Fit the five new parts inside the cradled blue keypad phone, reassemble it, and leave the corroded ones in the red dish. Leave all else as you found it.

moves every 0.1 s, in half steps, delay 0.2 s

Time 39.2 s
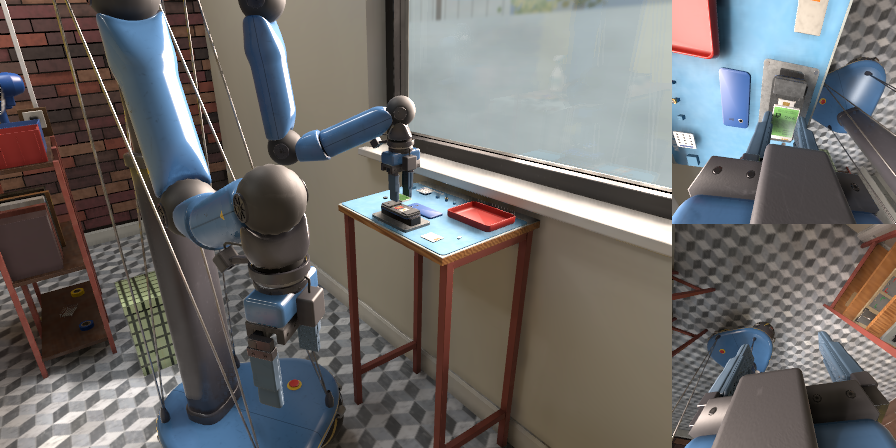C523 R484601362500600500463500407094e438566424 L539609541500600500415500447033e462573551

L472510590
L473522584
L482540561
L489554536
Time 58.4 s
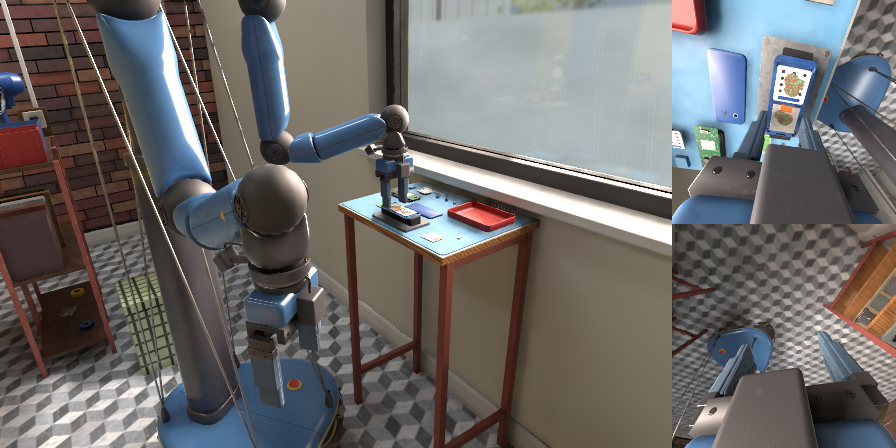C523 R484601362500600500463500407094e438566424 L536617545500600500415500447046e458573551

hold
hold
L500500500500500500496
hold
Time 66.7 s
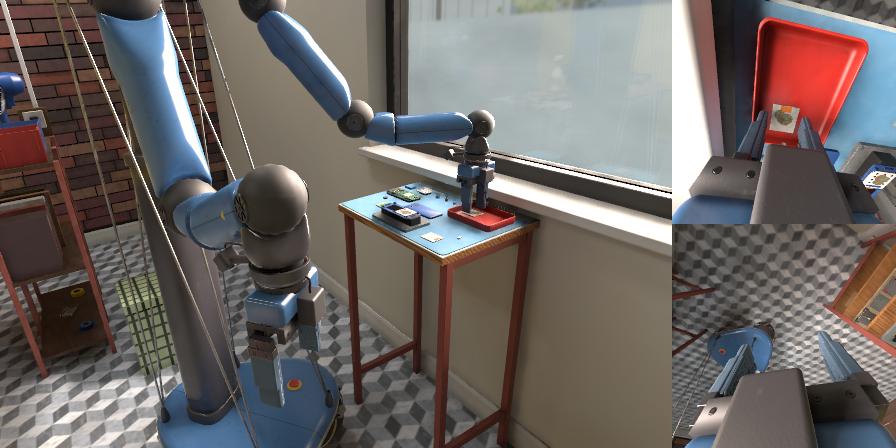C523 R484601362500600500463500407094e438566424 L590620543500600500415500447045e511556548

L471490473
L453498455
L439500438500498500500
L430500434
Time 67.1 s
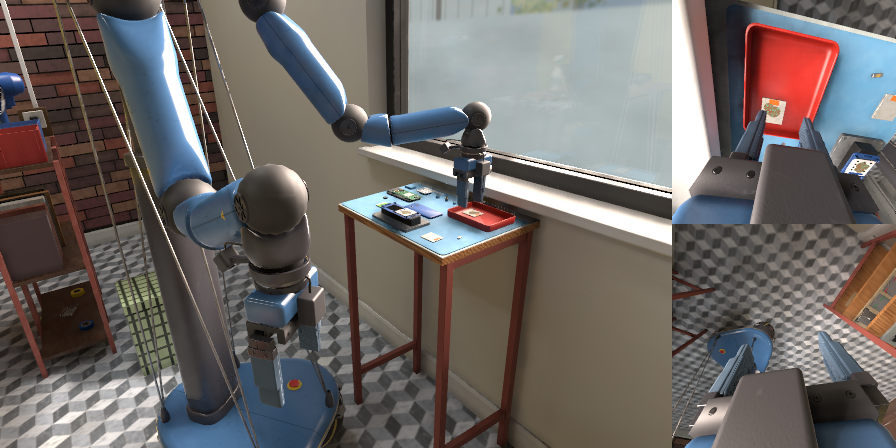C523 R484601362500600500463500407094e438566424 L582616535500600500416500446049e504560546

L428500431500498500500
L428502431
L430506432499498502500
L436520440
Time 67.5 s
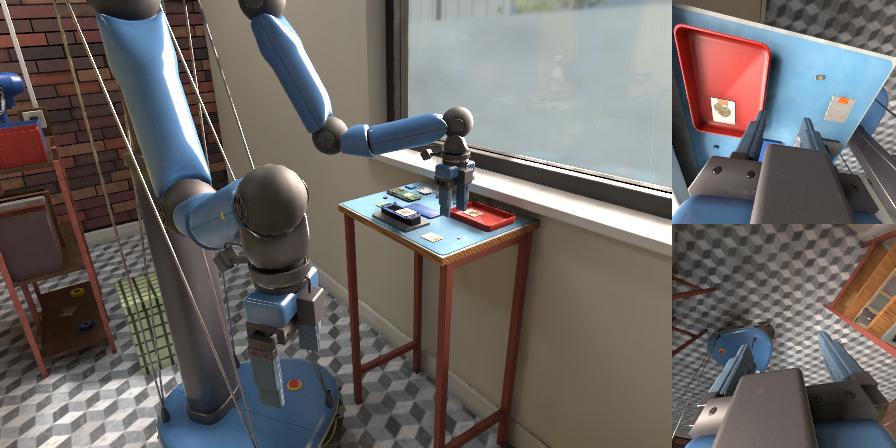C523 R483601362500600500463500407094e438566424 L568616521501600500416501445049e491566542

L446530449
L466528465498498499500
L482520482
L493510494
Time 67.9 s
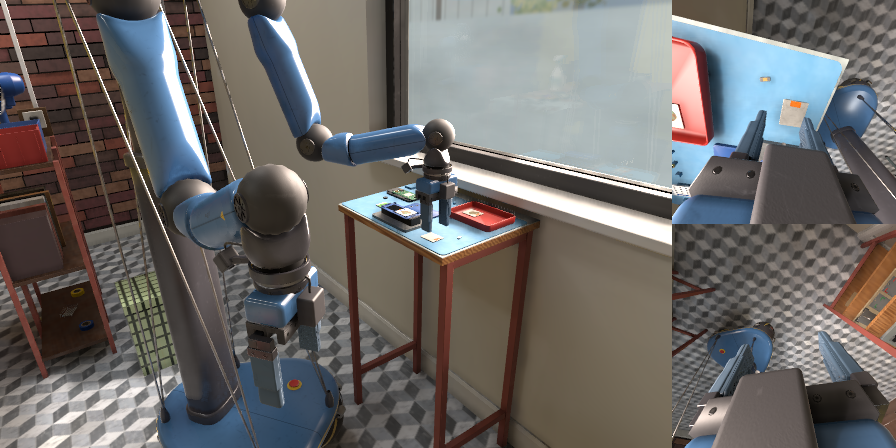C523 R484601362500600500463500407094e438566424 L556622510500600500417500444049e483569541

hold
L500500500
hold
hold
hold
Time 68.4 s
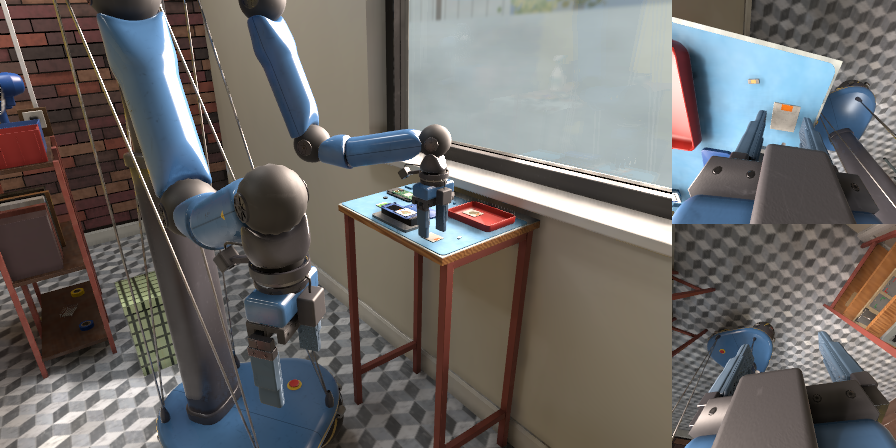C523 R484601362500600500463500407094e438566424 L556623509500600500417500444049e482569541

hold
L500506500
L499514498500502500496
L499514498
L500510500500500500500
L500504500500500500496
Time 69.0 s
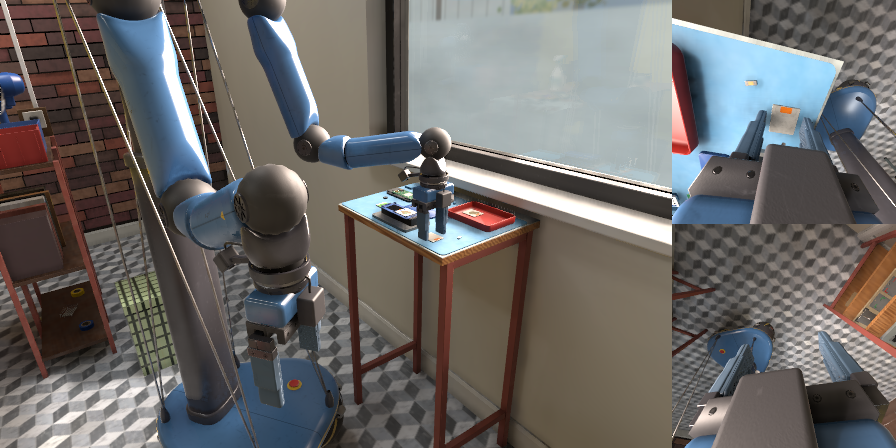C523 R484601362500600500463500407094e438566424 L556625509500600500417500445046e482569541

L500500500500500500496
L500500500500500500496
L500500500500500500496
L500498500500500500496
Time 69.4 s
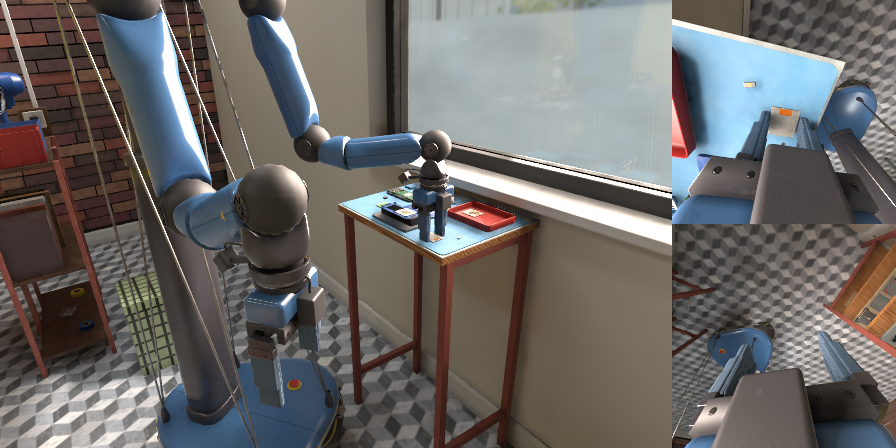C523 R484601362500600500463500407094e438566424 L556626509500600500417500445038e482569541

hold
L500500500500500500496
hold
L500498500500500500505
hold
L499486502
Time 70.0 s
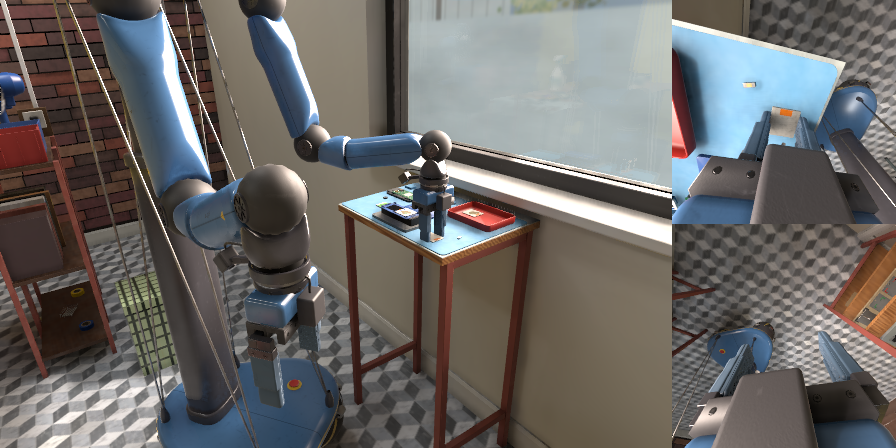C523 R484601362500600500463500407094e438566424 L556626509500600500417500445037e482569541

L496472505
L488454519
L479440537
L468448559
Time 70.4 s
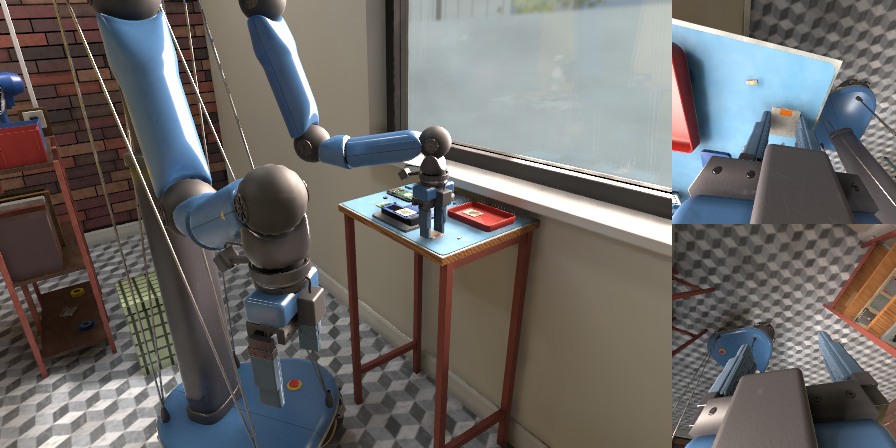C523 R484601362500600500463500407094e438566424 L555622510500600500417500445037e481569541

L458468579500502500500
L451486588
L451498590502502501500
L454510586
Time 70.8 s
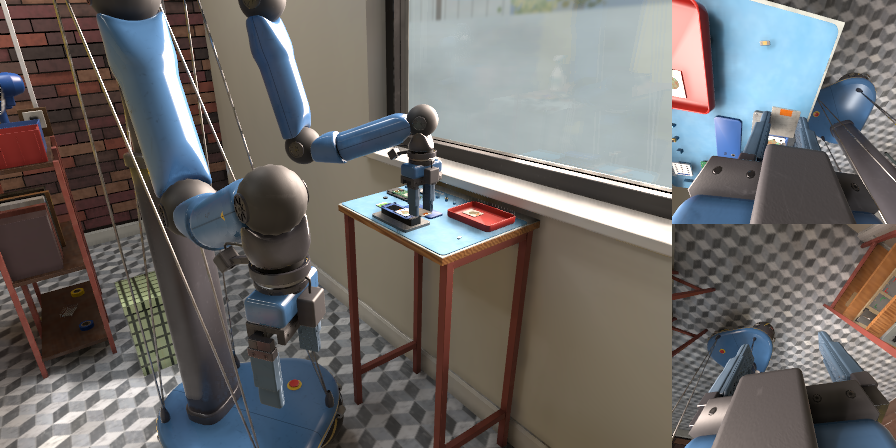C523 R484601362500600500463500407094e438566424 L546612527501600499416500445037e471572548

L459516577502502501500
L469516556
L482512534
L491506516
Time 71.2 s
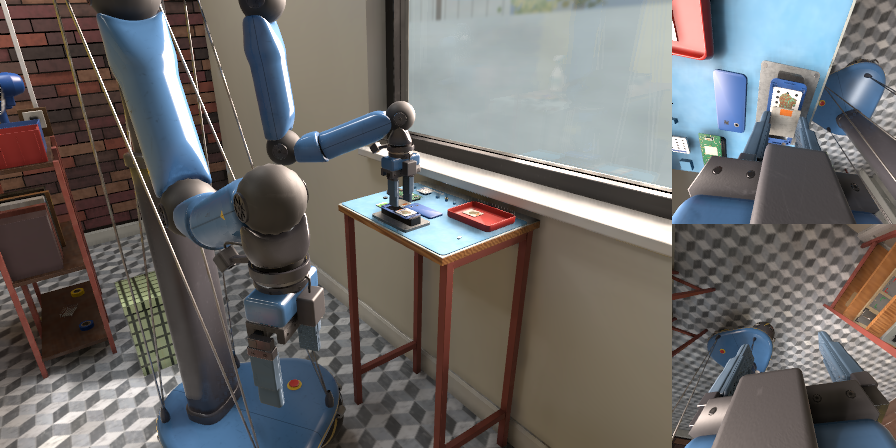C523 R483601362500600500463500407094e438566424 L537614543500600500416500446037e459573551

hold
hold
L502500501
hold
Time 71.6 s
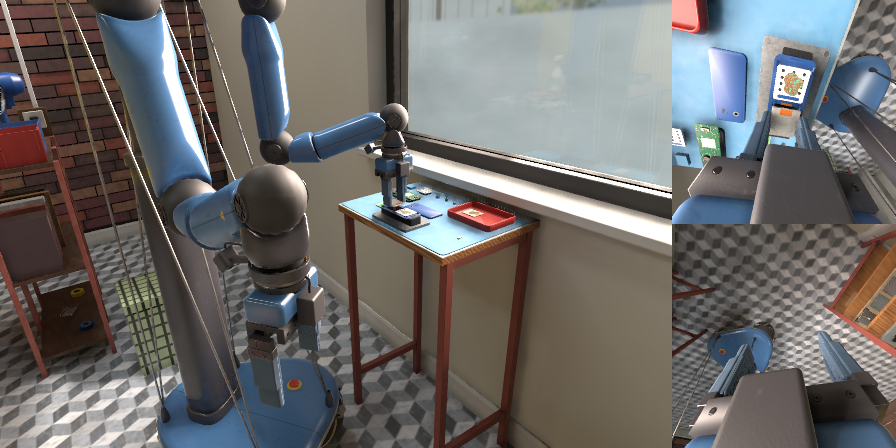C523 R484601362500600500463500407094e438566424 L536615545500600500416500446037e458573551

L500506500
L499512498
L499514498
L500510500
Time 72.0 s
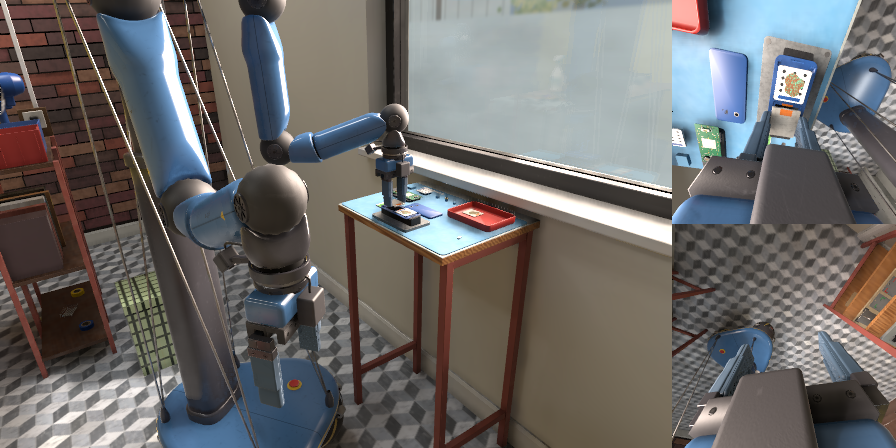C523 R484601362500600500463500407094e438566424 L536617545500600500416500446037e458573551

L500508500
L500506500
hold
hold
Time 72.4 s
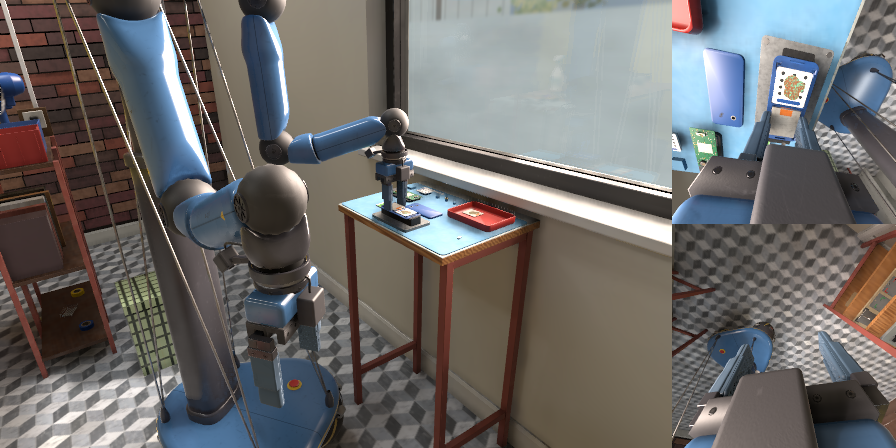C523 R484601362500600500463500407094e438566424 L536618545500600500416500446037e457573551

hold
L499500502
hold
hold
L500500500
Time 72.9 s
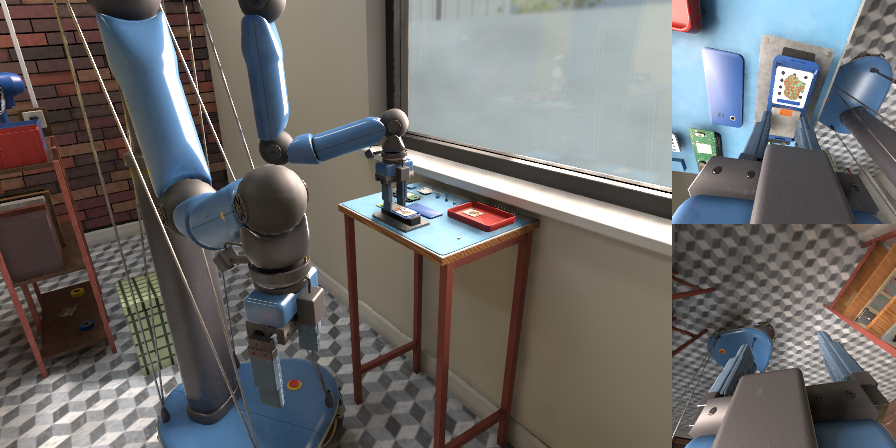C523 R483601362500600500463500407094e438566424 L536619545500600500416500446037e457573551

L500502500
hold
hold
L500502500500500500510
L500502500500500500508
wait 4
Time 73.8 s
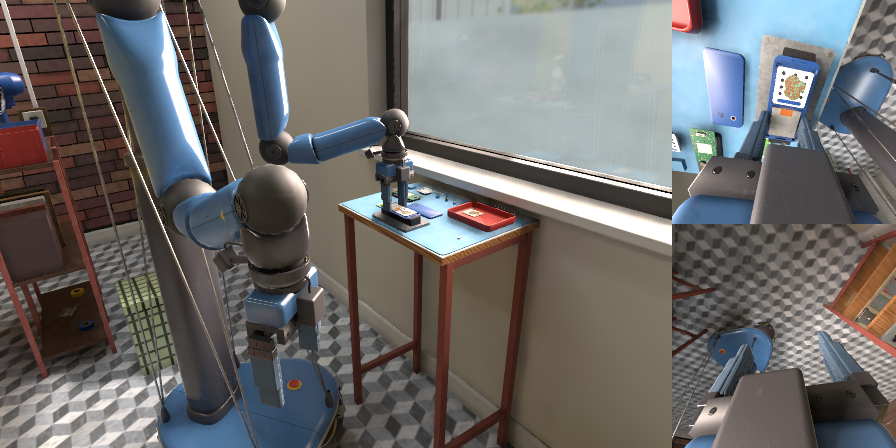C523 R484601362500600500463500407094e438566424 L536619545500600500416500446045e457573551

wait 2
L498490499
L501478498500500500505
L507474492
L511480482
L523490465
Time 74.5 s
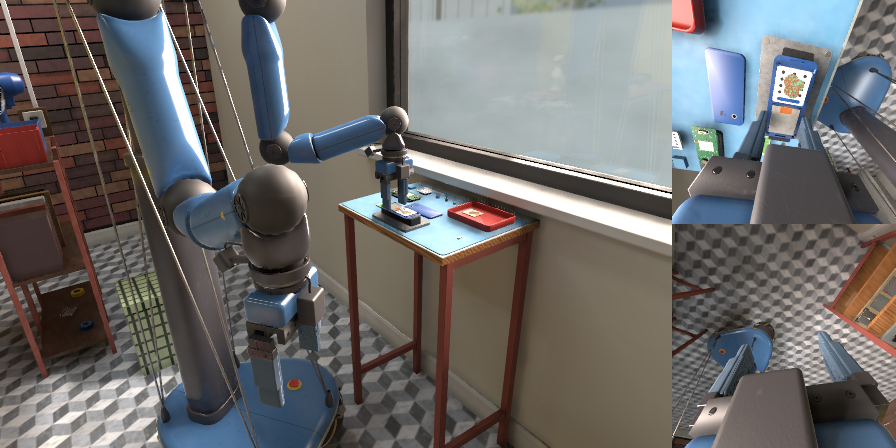C523 R483601362500600500463500407094e438566424 L537615544500600500416500446045e458573551

L531500453
L526506460
L513510477
L505508491
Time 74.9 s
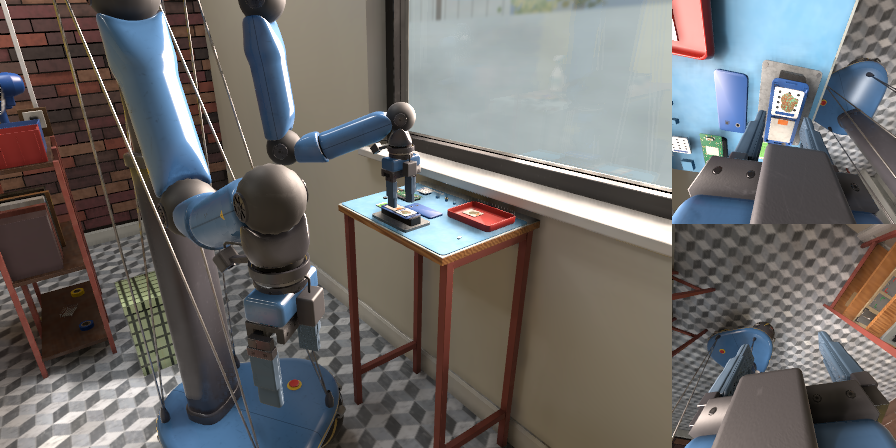C523 R484601362500600500463500407094e438566424 L542614536500600500416500446050e465572550

hold
hold
hold
hold
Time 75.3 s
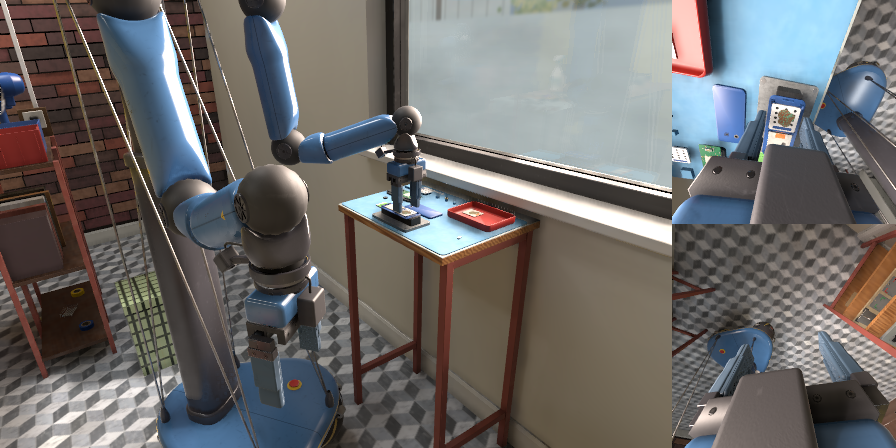C523 R484601362500600500463500407094e438566424 L543615534500600500416500446050e466572550

hold
hold
L498508499500502500500
L498514499500502500496
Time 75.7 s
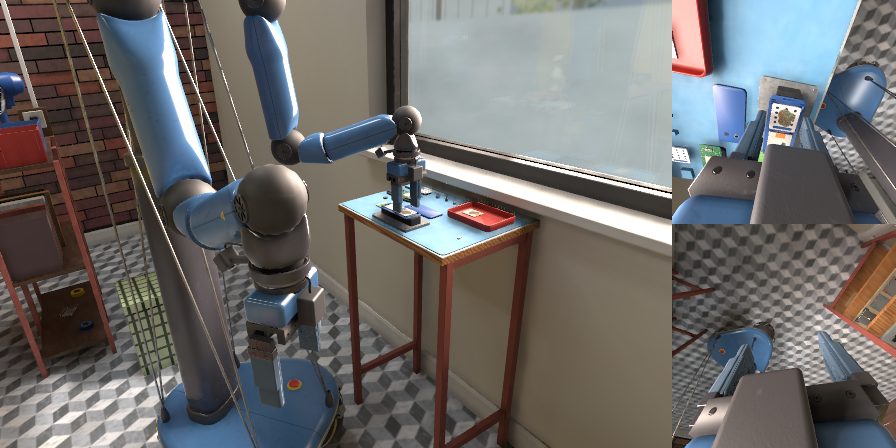C523 R484601362500600500463500407094e438566424 L543615534500600500416500446050e466572550

L500514500
L500510500
hold
L500500500500500500496
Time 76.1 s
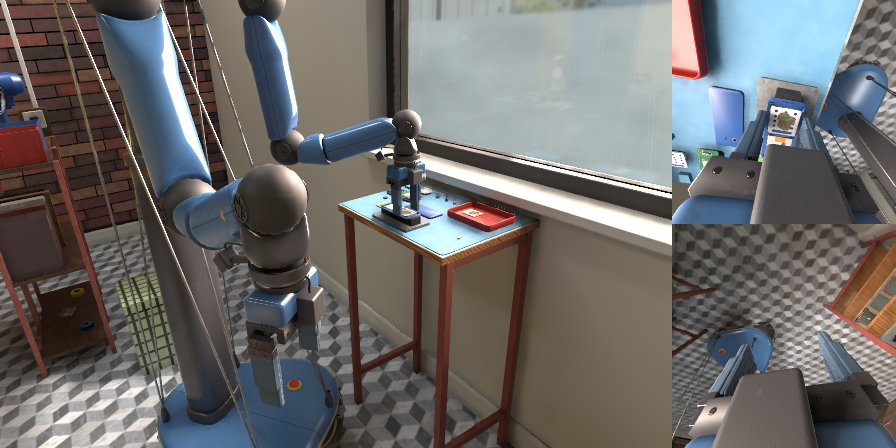C523 R484601362500600500463500407094e438566424 L543618534500600500415500447046e465572550

hold
L500500500500500500496
hold
L500500500500500500496
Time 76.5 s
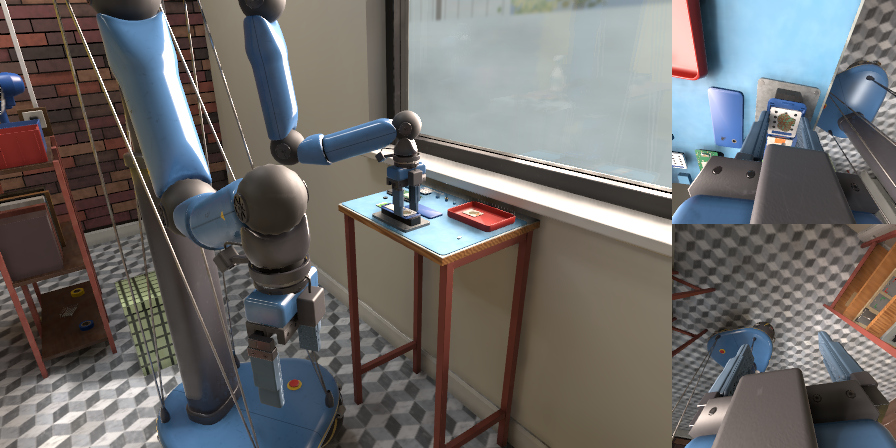C523 R484601362500600500463500407094e438566424 L543618534500600500415500447040e465572550

hold
L500500500500500500496
hold
L500498500
L500488500
L502474501
L510468501
L525468499
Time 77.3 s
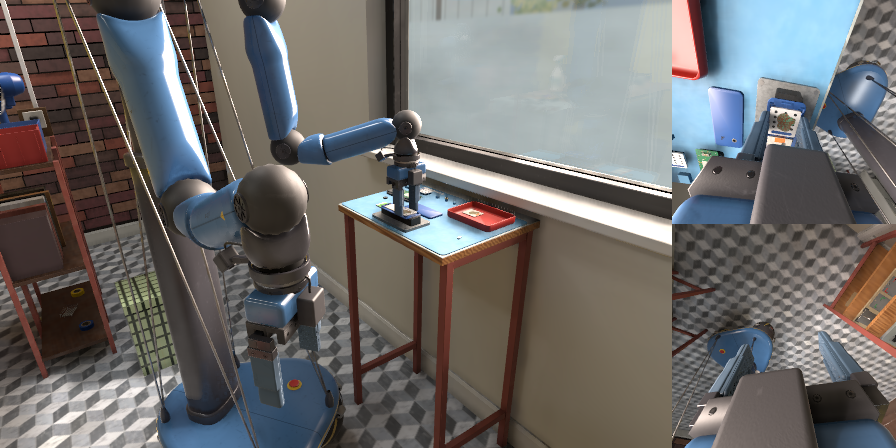C523 R484601362500600500463500407094e438566424 L543616534500600500415500447040e466572550

L549480498
L570494497
L582500497
L590500497
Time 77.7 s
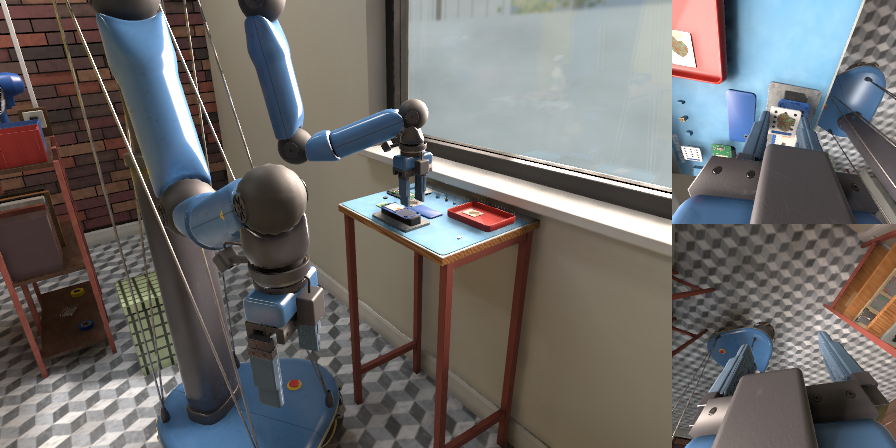C523 R483601362500600500463500407094e438566424 L553611534500600500415500447040e476571548

L592504498
L592510498
L593516496
L593522496
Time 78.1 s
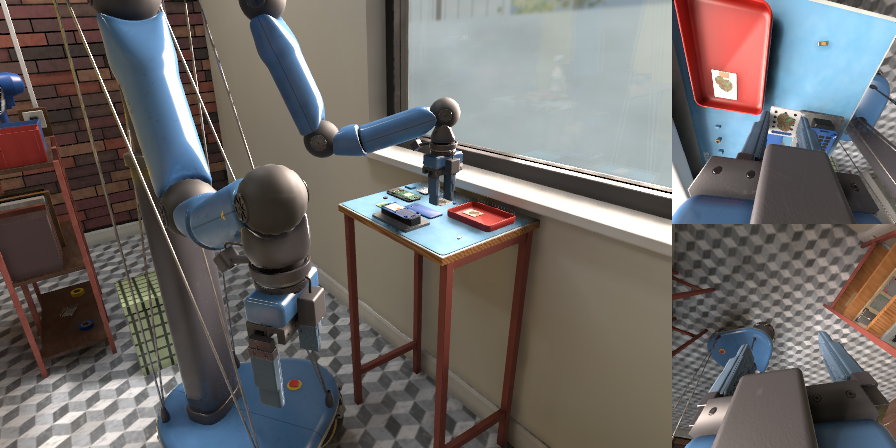C523 R484601362500600500463500407094e438566424 L574613533500600500415500447040e495565545

L586522498
L576520497
L555516497
L532508499
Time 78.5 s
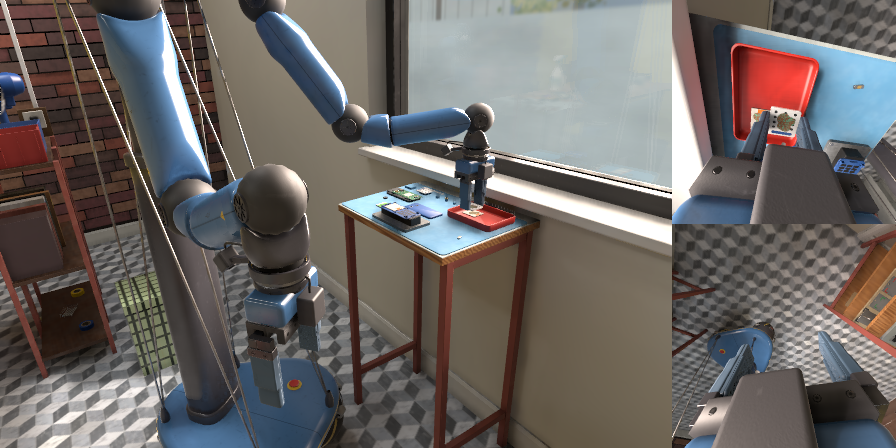C523 R484601362500600500463500407094e438566424 L593618532499600500415500447040e514553543

L513502500
L502500501500498500500
hold
hold
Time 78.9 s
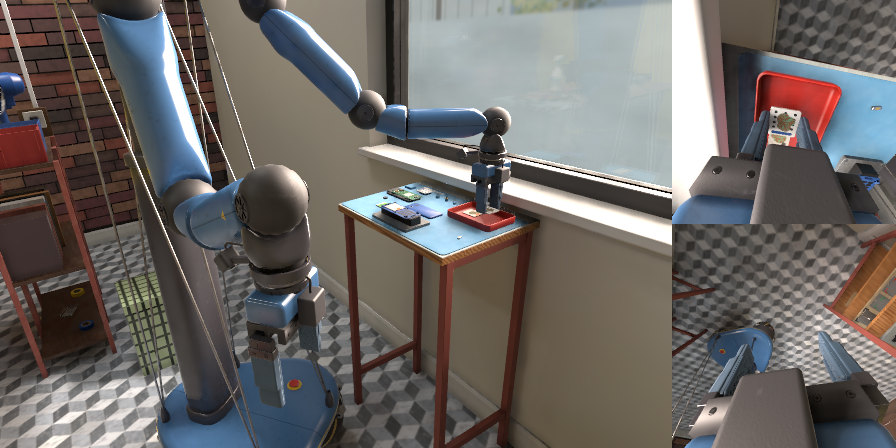C523 R484601362500600500463500407094e438566424 L597619532500600500415500447040e518549543

L500500500
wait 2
L498508499
L498518499
L500522500
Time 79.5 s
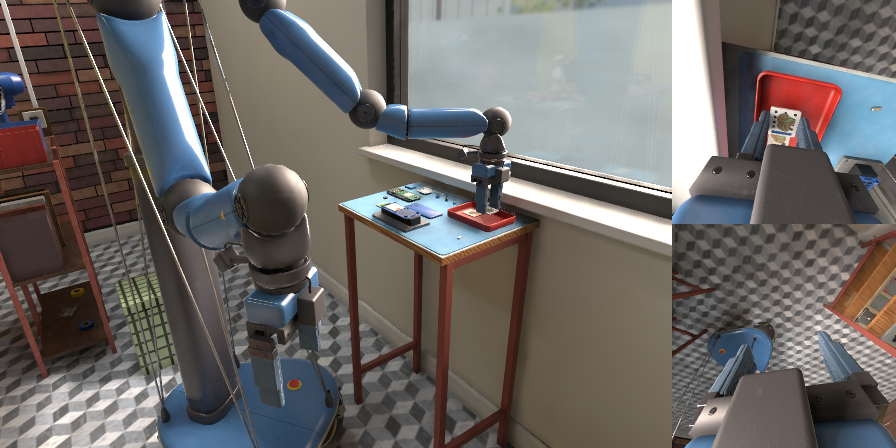C523 R484601362500600500463500407094e438566424 L597620532500600500416500446040e519549543

L500522500
L500516500
L500508500
L500502500
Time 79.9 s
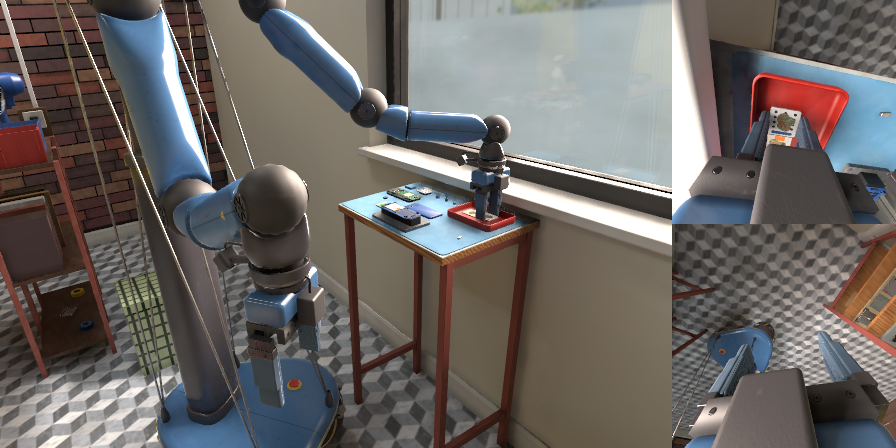C523 R484601362500600500463500407094e438566424 L597624532499600500416500447040e520548543

hold
hold
L500500500500498500510
L500500500500498500508
hold
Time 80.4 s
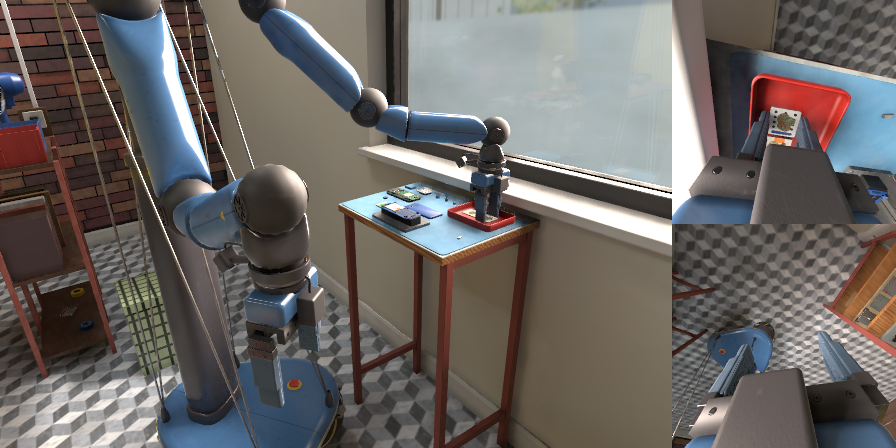C523 R484601362500600500463500407094e438566424 L597625532500600500416500446040e520548543

hold
hold
hold
hold
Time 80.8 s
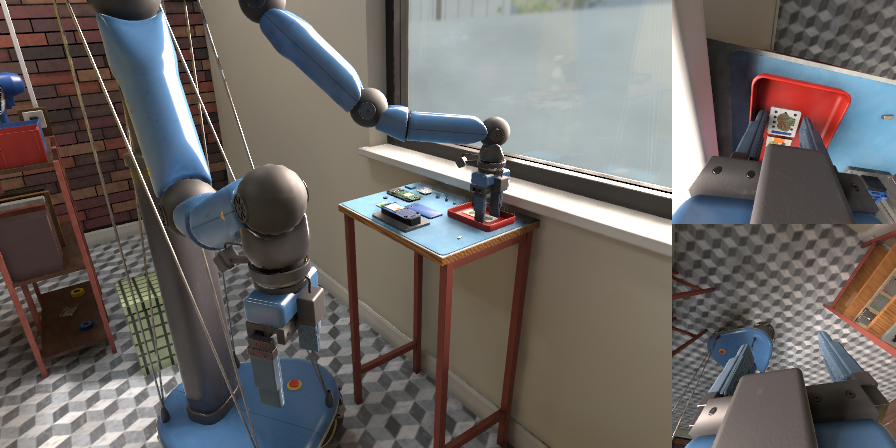C523 R484601362500600500463500407094e438566424 L597625532500600500416500446048e520548543

hold
L500486500
L500472500500500500504
L498462501
L496458505
L489472522
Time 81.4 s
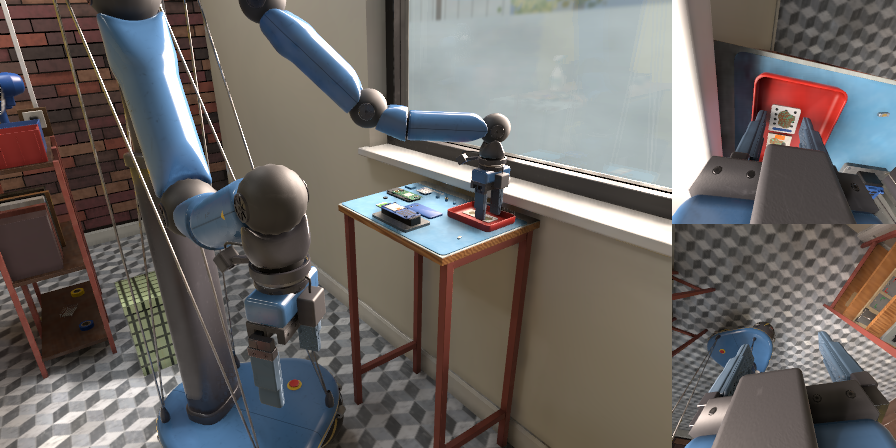C523 R484601362500600500463500407094e438566424 L597620532500600500416500446048e518550543

L480488540
L464498565500502500500
L456500585
L452500592
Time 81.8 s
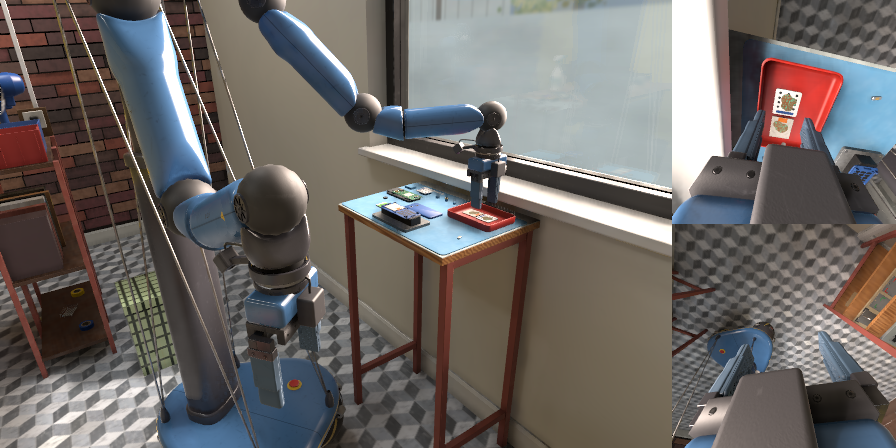C523 R484601362500600500463500407094e438566424 L594616539500600500416500446052e512555547

L450500592
L450502594
L452504594
L452508592
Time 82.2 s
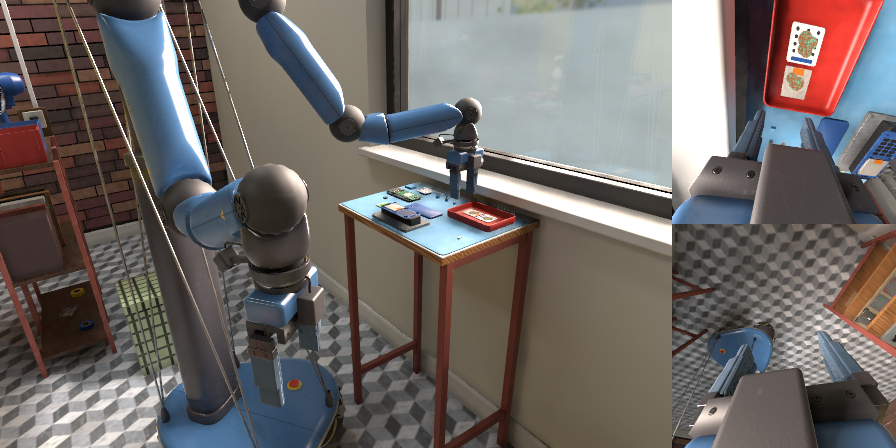C523 R484601362500600500463500407094e438566424 L583616559500600500415500447052e502562555

L450514592
L453518588
L457518581
L467514561
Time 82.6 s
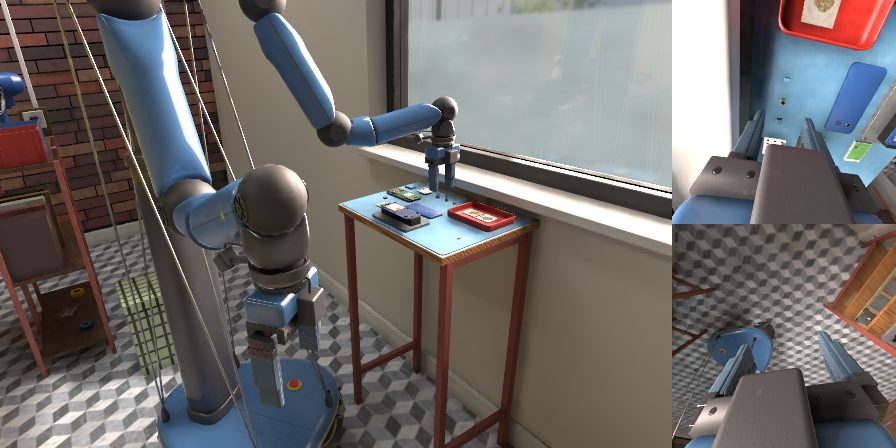C523 R484601362500600500463500407094e438566424 L572618580500600500416500447052e494565561

L481510538
L493504517
hold
hold
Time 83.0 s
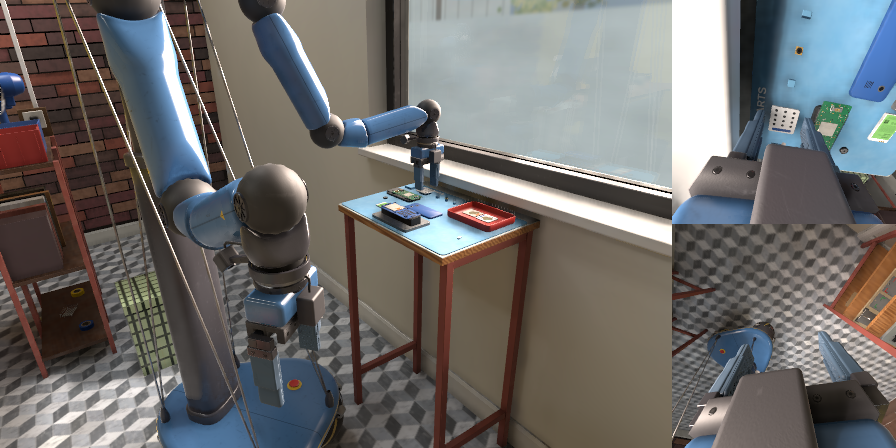C523 R483601362500600500463500407094e438566424 L566621592500600500416500446052e491566564

hold
hold
hold
hold
L498508499500502500500
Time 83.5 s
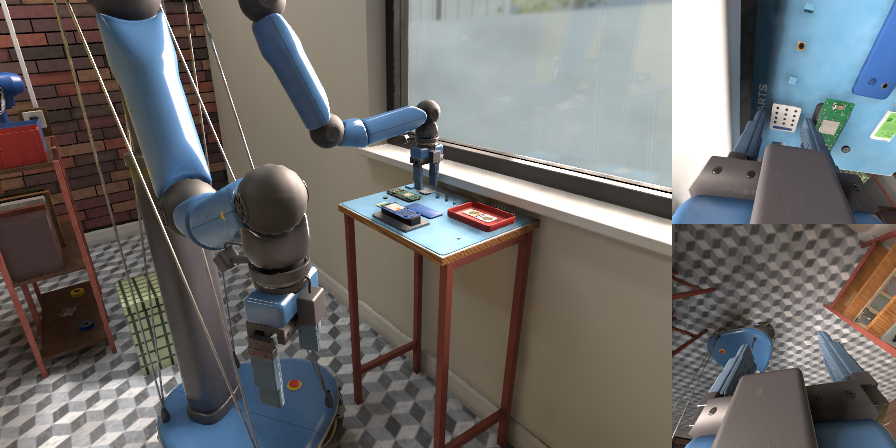C523 R484601362500600500463500407094e438566424 L566621592500600500416500446052e491566564

L499514498500502500496
L498514499
L498510499
hold
L500500500500500500496
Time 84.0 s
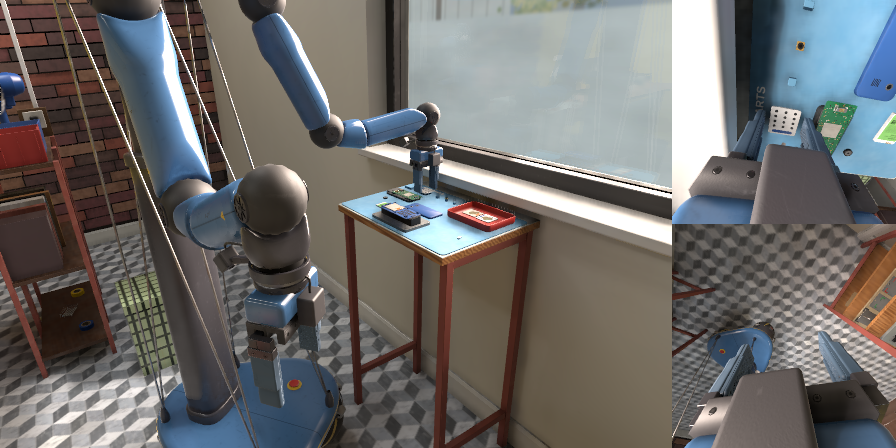C523 R484601362500600500463500407094e438566424 L566624592500600500415500447050e491566563

hold
L500500500500500500496
hold
L500500500500500500496
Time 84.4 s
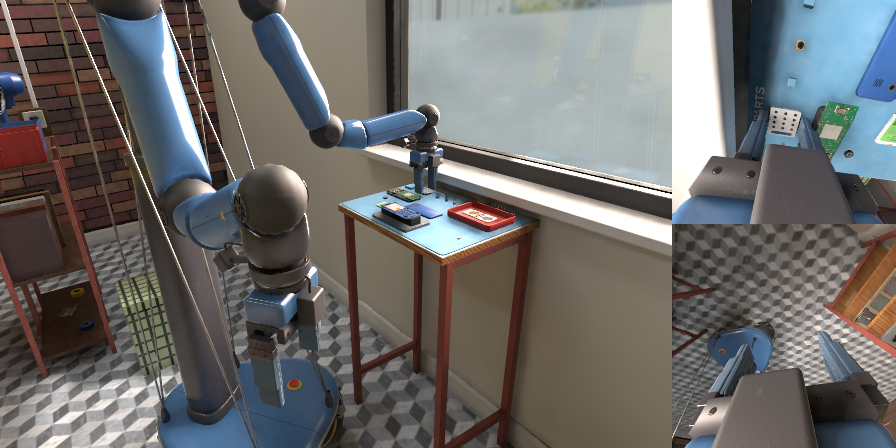C523 R484601362500600500463500407094e438566424 L566624592500600500415500447041e491566563

hold
L500500500500500500496
hold
L500498500
L500486500500500500505
L497472495
L491454481
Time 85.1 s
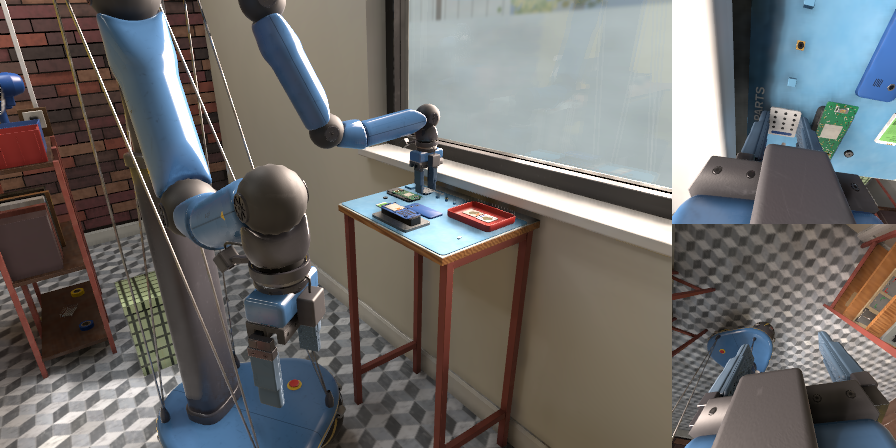C523 R484601362500600500463500407094e438566424 L566623592500600500415500447040e491566563

L484444462
L476454439
L469472422
L465488413
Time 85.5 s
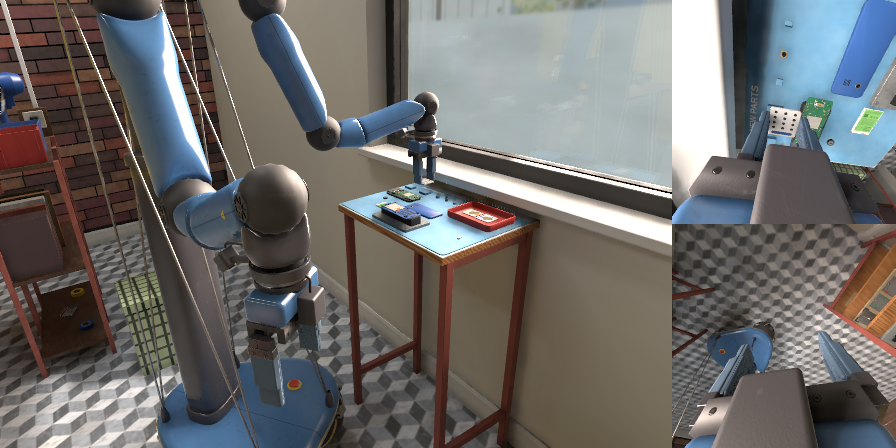C523 R484601362500600500463500407094e438566424 L562612581500600501415501447040e487568560

L462498408
L462502408
L464502408
L464504408
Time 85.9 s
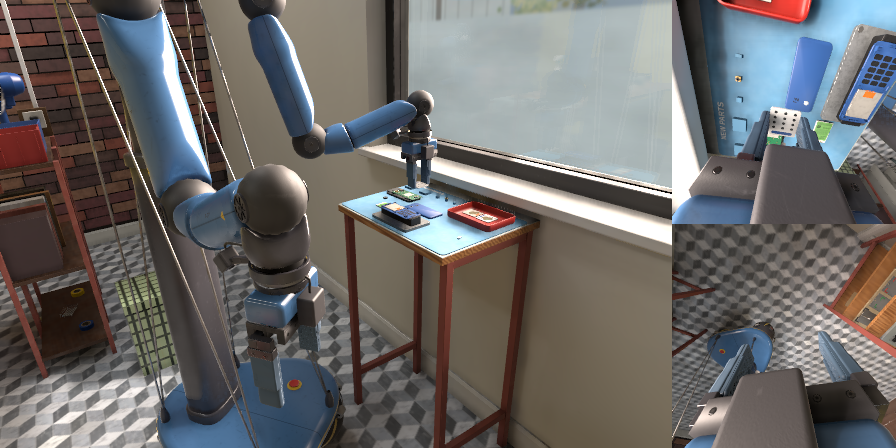C523 R484601362500600500463500407094e438566424 L553611561500600501415500447040e477571553

L462510410
L465516415
L471518423
L479514444
